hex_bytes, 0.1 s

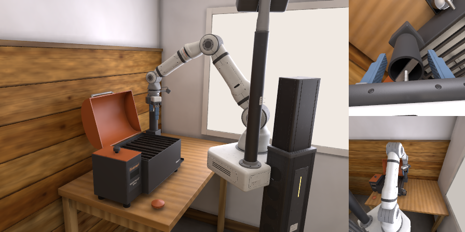R -113 350 1444, 0 100 0, 45 0 -89, 70. Base. Camera 631, 0 23 97, 100 -2 0

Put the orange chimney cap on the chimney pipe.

7F880A7518008008005D0800800800
